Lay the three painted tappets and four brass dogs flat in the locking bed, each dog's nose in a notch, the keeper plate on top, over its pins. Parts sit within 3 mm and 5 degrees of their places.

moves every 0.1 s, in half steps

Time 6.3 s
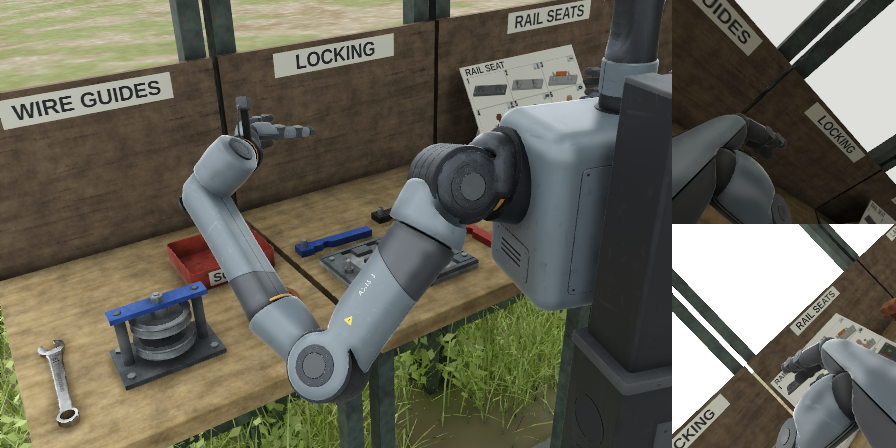C526 R620586571408504540539484591096t517487622i529606624m506607625r482607621e694626460 L469585526574511566567489426096t517513622i529394624m506393625r482393621e487632416

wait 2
Rr501490501
Rr504458495
Rr505437468
Rr504447448
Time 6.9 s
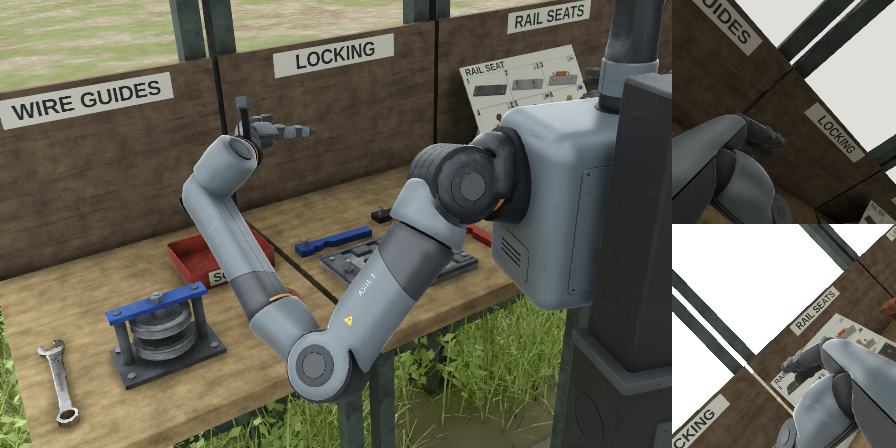C526 R620586571408504540539484591096t517487622i529606624m506607625r484580621e694626460 L469585526574511566567489427096t517513622i529394624m506393625r482393621e487632416

Rr501475453
hold
Rr500500492
Rr500500497
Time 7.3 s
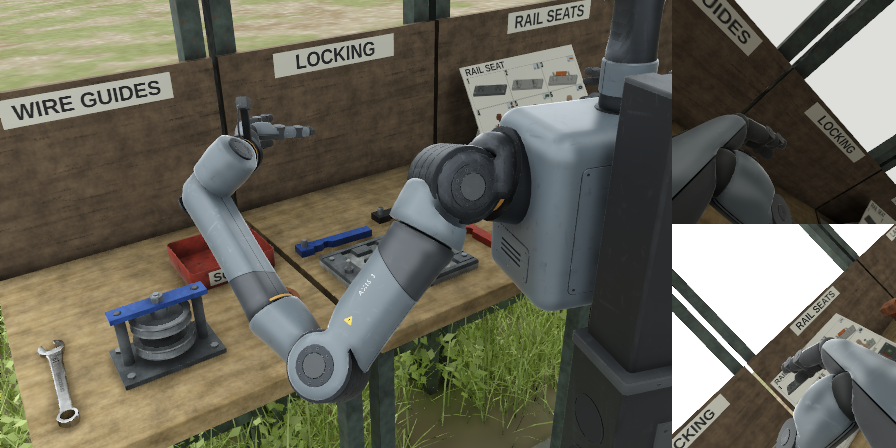C526 R620586571408504540539484591096t517487622i529606624m506607625r487540568e694626460 L469585526574511566567489427096t517513622i529394624m506393625r482393621e487632416

Rt500506502i499494501m500494500
Rt500511502i499489501m500488500
Rt500512502i499489501m500488500
Rt500512500i499488500m500488500
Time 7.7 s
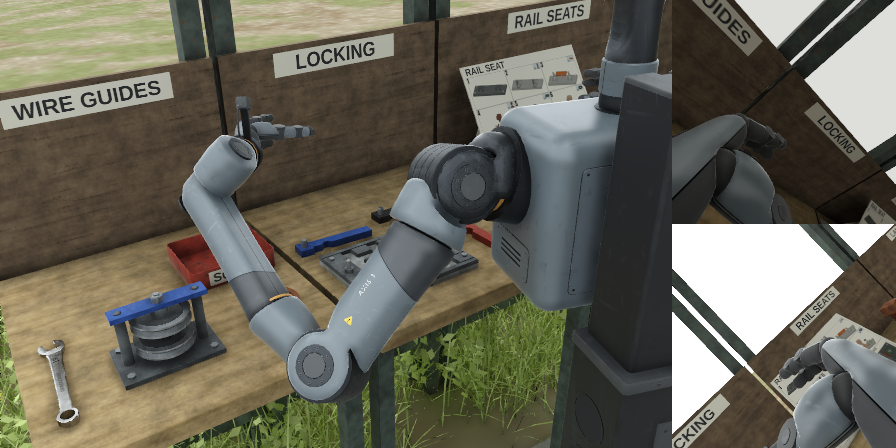C526 R620586571408504540539484591087t517495624i528597625m506599625r487540567e694626460 L469585526574511566567489427096t517513622i529394624m506393625r482393621e487632416

Rt500510500i499488500m500488500
Rt500509500i499489500m500488500
Rt500511500i499489500m500488500
Rt500510500i500495500m500494500
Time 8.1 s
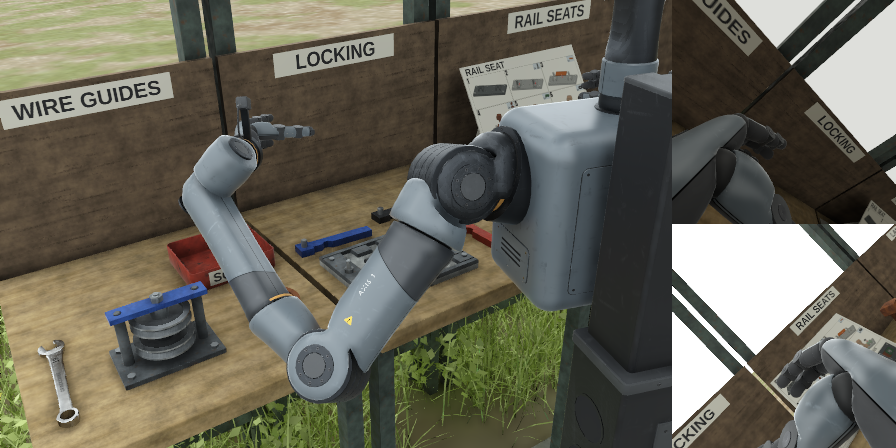C526 R620586571408504540539484591057t517509624i527582625m506583625r487540567e694626460 L469585526574511566567489427096t517513622i529394624m506393625r482393621e487632416

Rt500509500i500495500m500495500 B497500506
Rt500500499 B491500518
R500498497500498500500t501511498i499491499m500491498r500500498 B483499535
Rt500502500i500498500m500498500r500500501 L499498492 B476499549
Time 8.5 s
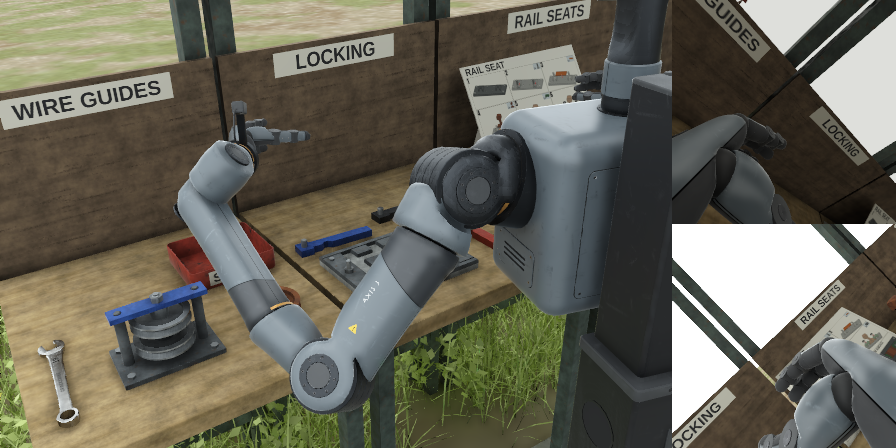C526 R615587570406504535534484593044t517516623i526576625m506577624r487540566e694626462 L466586517571511570570489430096t517513622i529394624m506393625r482393621e489632407

R497498495t500512499i500494499m500494499r500500499 L498498490 B471498558
Rt499497501i500503500m500502501r500500501 B467498565
R500500500 B464498571
L501498498 B462497573
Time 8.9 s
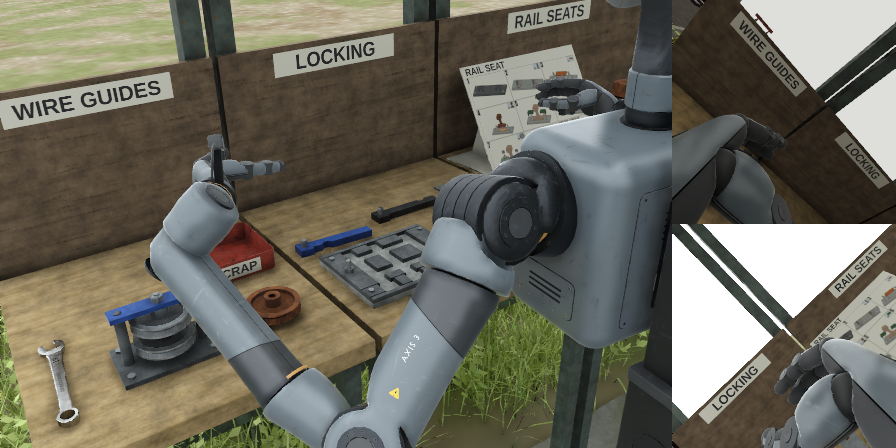C526 R592587559401504516515484598038t517520624i526575624m506574624r487540566e691626469 L457586478556511582583489445096t517513622i529394623m506393625r482393621e501632375

B463497573
Rm500501500 B464498569
B467498561
B472498554
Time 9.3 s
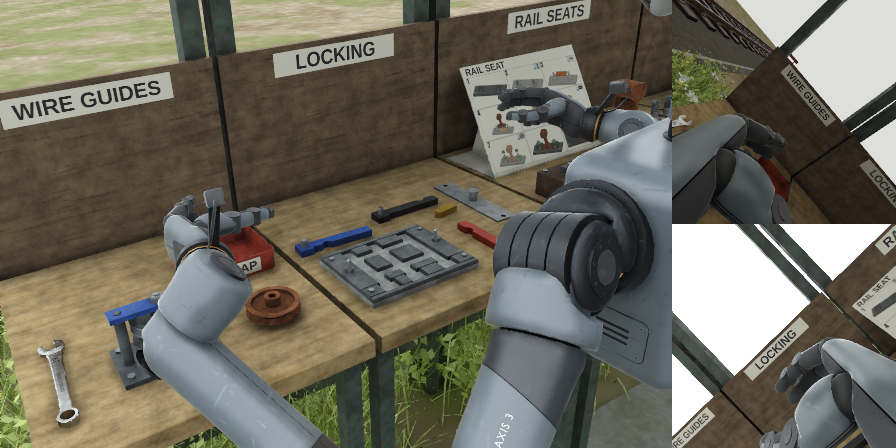C526 R572586542400504495494484598042t516518624i526576624m506576625r487540567e687626475 L456585434538510592592489463096t517513622i529394623m506393625r482393621e521632344

L502500504 B478499545
B484499530
R499502504 L498502506 B491499516
R503502505 L499500507
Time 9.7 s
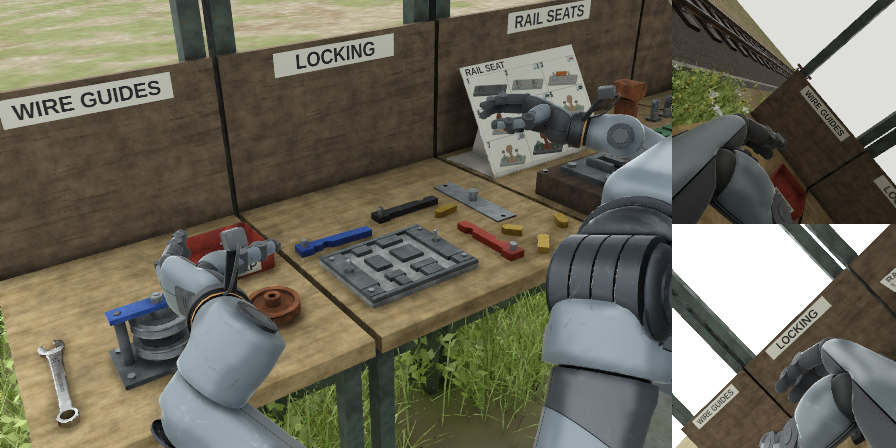C526 R564586532401504485484483597042t516518624i526576624m506576625r487540567e685626477 L459585413528510595596490473096t517513622i529394623m506393625r482393621e533632330

hold
hold
hold
hold
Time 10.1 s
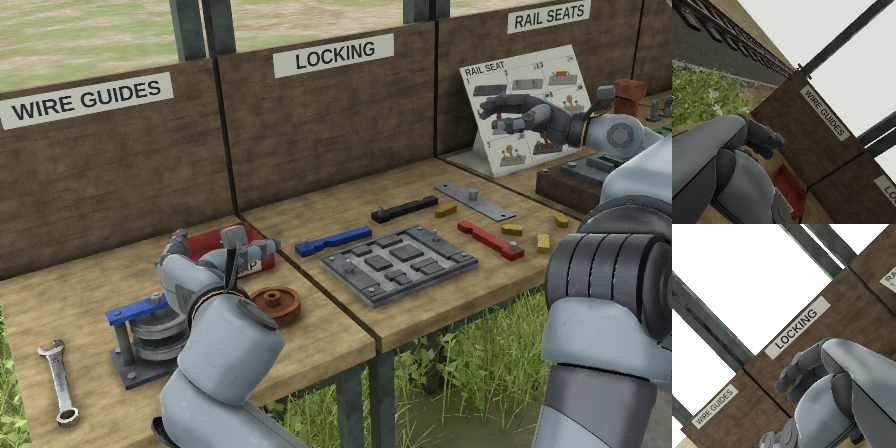C526 R564587533401504485484484597042t516518624i526576624m506576625r487540567e685626477 L459585415528511595596489473096t517513622i529394623m506393625r482393621e533632330

hold
hold
hold
hold
